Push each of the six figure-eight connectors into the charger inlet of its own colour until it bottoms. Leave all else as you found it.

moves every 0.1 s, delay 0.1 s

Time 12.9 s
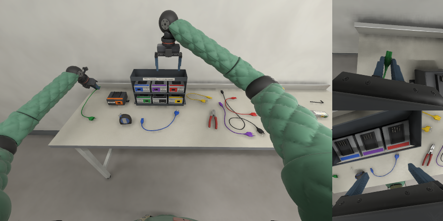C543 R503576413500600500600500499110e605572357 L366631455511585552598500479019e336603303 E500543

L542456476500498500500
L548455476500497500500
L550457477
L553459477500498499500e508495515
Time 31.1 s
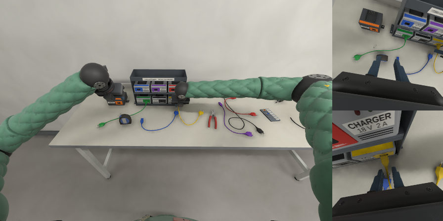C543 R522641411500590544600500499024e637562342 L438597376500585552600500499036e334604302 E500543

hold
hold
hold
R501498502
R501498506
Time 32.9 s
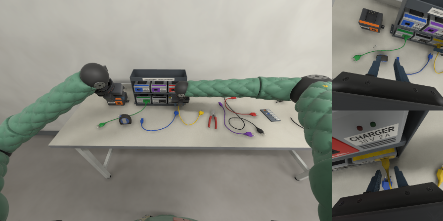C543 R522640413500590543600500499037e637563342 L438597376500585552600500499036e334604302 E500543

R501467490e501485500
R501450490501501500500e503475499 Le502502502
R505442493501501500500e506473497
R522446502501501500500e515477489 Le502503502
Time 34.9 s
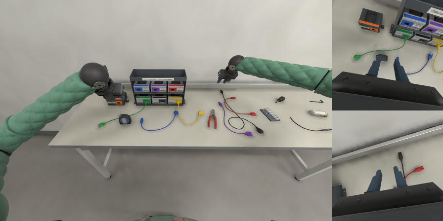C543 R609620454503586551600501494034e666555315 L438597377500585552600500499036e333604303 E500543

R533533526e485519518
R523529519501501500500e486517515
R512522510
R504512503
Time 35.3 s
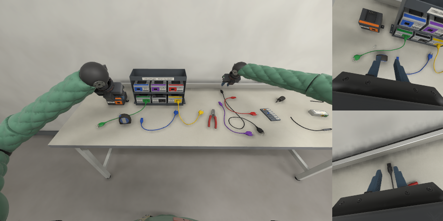C543 R621634464504585552600501492034e663561318 L438597376500585552600501499036e333604302 E500543

R501508500
hold
hold
R499499499
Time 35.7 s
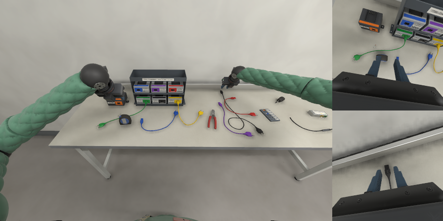C543 R622637465504585552600500492034e662562319 L438598376500585552600501499036e333604302 E500543

hold
hold
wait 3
R498497499
hold
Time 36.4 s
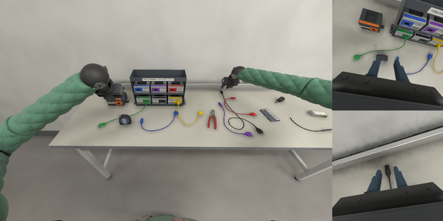C543 R622638465504585552600500492034e662562319 L438598376500585552600500499036e333604302 E500543

hold
hold
R497507498
R496515497501501500500
R496522497
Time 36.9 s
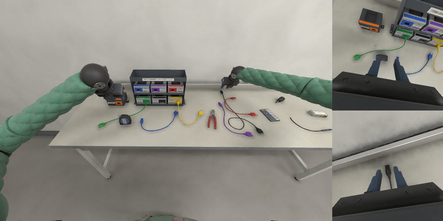C543 R621640465504585553600500492034e662564319 L438598376500585552600500499036e333604302 E500543

R497522499
R498518499
R499512499e491506510
R500503499
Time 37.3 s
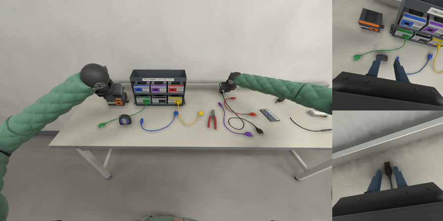C543 R620649464504585553600500491034e661567320 L438598376500585552600500499036e333604302 E500543

R499499499
hold
R499498498500500500467
hold
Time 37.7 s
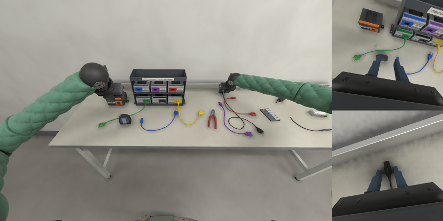C543 R620649464504585553600501491034e661566320 L438597376500585552600500499036e333604302 E500543

hold
hold
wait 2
R499497499
R499487499
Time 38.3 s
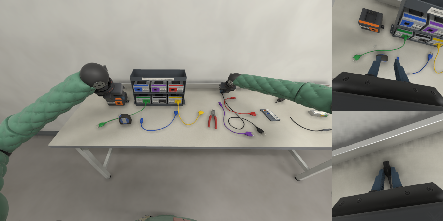C543 R620649464504585553600501491019e661566320 L438597376500585552600500499036e333604302 E500543

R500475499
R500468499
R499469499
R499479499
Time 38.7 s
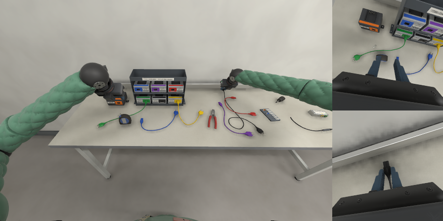C543 R620638464504585553600501491019e662562319 L438597376500585552600500499036e333604302 E500543

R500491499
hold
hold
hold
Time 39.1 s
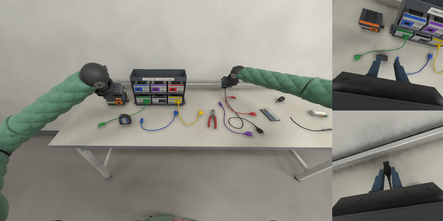C543 R620636464504585553600501491019e662562319 L438597376500585552600500499036e333604302 E500543

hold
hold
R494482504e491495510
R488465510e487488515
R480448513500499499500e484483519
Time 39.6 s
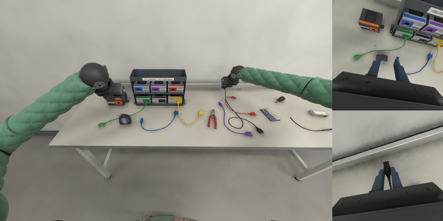C543 R619633465504585553600501491019e661559320 L438597376500585552600501499036e333604302 E500543

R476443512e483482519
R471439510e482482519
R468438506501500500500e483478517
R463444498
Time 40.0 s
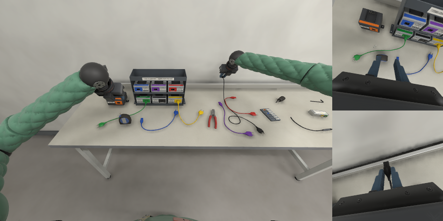C543 R609610470504585553600500492019e657550325 L438597376500585552600500499036e333604302 E500543

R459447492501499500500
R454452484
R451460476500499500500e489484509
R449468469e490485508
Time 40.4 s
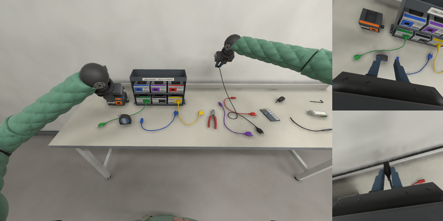C543 R592589466504584554600500493019e654542327 L438597376500585552600500499036e333604302 E500543

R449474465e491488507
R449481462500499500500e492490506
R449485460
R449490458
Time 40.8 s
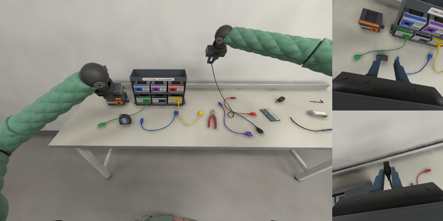C543 R570580452503583555600500494019e653536328 L438597376500585552600500499036e334604302 E500543

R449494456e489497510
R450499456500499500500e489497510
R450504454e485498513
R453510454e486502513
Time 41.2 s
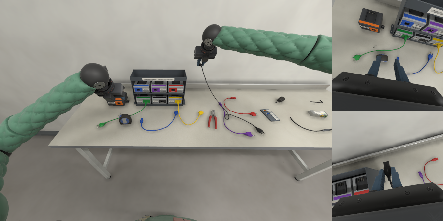C543 R549578435503583555600500495019e650534331 L438597376500585552600500499036e334604302 E500543

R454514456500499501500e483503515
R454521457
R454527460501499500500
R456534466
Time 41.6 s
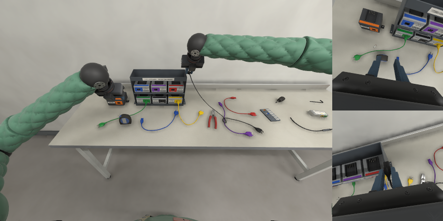C543 R530585417502583556600500496019e643535337 L438597377500585552600500499036e334604302 E500543

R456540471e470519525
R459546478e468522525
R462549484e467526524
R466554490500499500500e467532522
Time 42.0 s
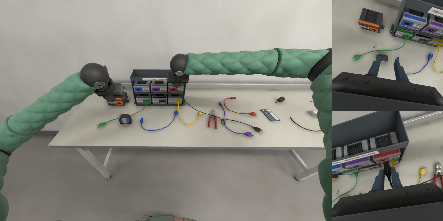C543 R512603407502583556600500496019e631543347 L438597377500585552600500499036e334604302 E500543

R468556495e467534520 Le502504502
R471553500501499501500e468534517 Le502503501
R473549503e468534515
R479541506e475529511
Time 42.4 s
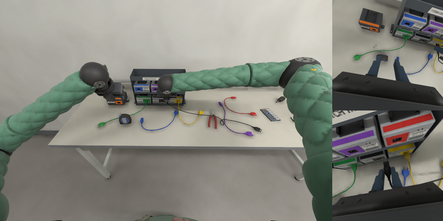C543 R499626406502583556600500497019e618556354 L438597376500585552600500499036e335604302 E500543

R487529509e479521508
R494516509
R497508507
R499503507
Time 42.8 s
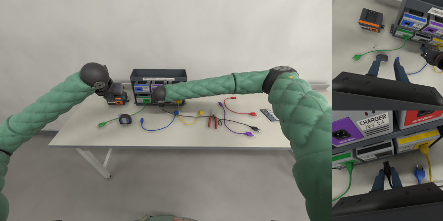C543 R493637409501582557600500497019e613561356 L438597376500585552600500499036e335604303 E500543

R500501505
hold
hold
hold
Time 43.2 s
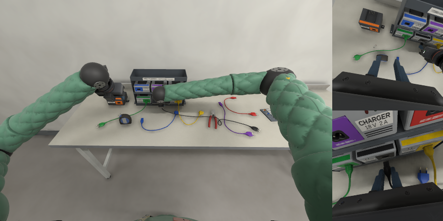C543 R493638411501582557600500498019e612562356 L438597376500585552600500499036e335604303 E500543

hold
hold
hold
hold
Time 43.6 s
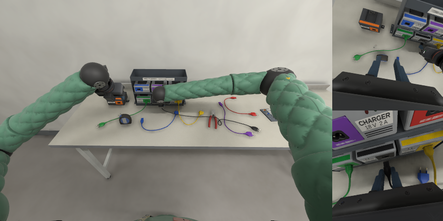C543 R493638411501582557600500498019e612562356 L438597376500585552600500499036e335604303 E500543

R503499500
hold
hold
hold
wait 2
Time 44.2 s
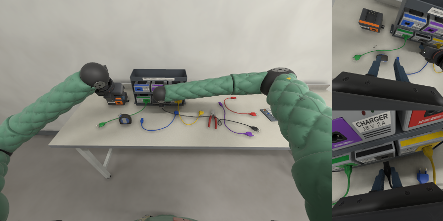C543 R494639412501582557600500498019e613562356 L438597376500585552600500499036e335604303 E500543

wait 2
R501498500503500500500
R501497502506500500500
R500497503507500500500
R500497504507500500500
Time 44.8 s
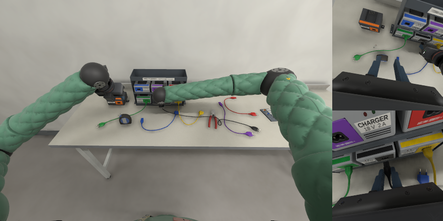C543 R493638413501579562600500498019e613563356 L438597376500585552600500499036e335604303 E500543

R501498504
R501499504
R501499503
R501499503e495499502
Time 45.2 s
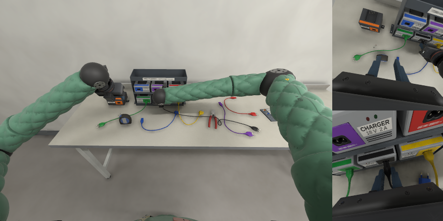C543 R493638415501576565600500498019e612563356 L438597376500585552600500499036e335604303 E500543

hold
hold
hold
hold
R501498501
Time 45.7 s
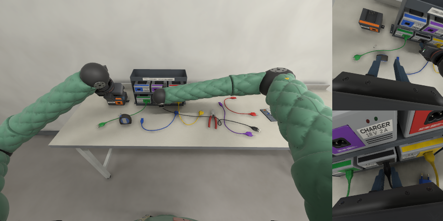C543 R494638415501576565600500498019e612562356 L438597376500585552600500499036e335604303 E500543

R501498502
R501498503
R501499504501501500510
R501499503501501500505
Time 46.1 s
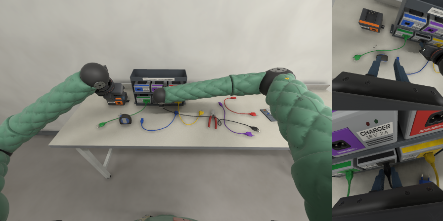C543 R494638417502576565600500497025e612563356 L438597376500585552600500499036e335604303 E500543

hold
hold
hold
hold
hold
